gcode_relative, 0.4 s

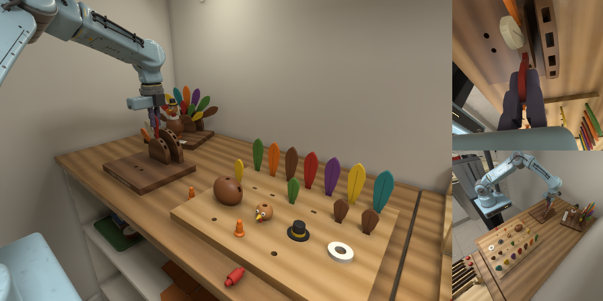R 559 381 154, -1 0 -100, 100 -3 -1, 6. Base. Camera 144 -291 363, 69 62 -38, 66 -75 -1

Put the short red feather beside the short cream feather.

G91 G1 X0.7 Y-0.5 Z-12.8 A-0.1 B0.7 C0.0 S0.0
